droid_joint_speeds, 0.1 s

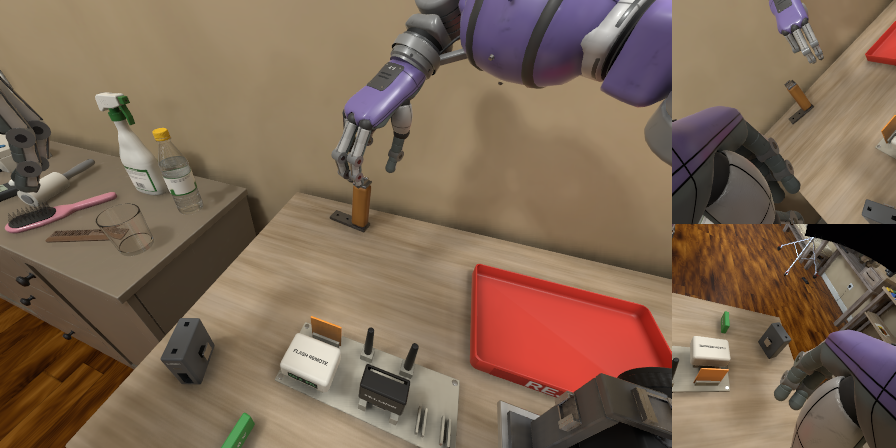R joints 137 20 -100 54 142 -93 -86, 557 -55 234, 0 1 -100, -52 85 1, 50, tips 15 15 124, 24 79 125, 6 80 125, -10 40 66. L joints 149 84 -78 120 113 -85 3, 388 276 319, 0 0 -100, -77 64 0, 14, tips 15 -32 124, 23 -61 126, 7 -62 125, -10 -40 66. Torso joints 371. Base. Head 0 40. Camera 189 0 440, 77 0 -64, 0 -100 0

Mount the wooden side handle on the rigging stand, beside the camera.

[-0.11, 0.07, -0.03, -0.06, -0.20, 0.63, 0.66, 0.48, 0.000, 0.000, 0.000, 0.000, 0.000, 0.000, 0.000, 0.000, 0.000, 0.000, 0.000, 0.000, 0.00, 0.00, 0.00, 0.01, 0.00, 0.00, 0.00, 0.85, 0.000, 0.000, 0.000, 0.000, 0.000, 0.000, 0.000, 0.000, 0.000, 0.000, 0.000, 0.000, 0.000, 0.000, 0.000, 0.00, 0.00, 0.00]
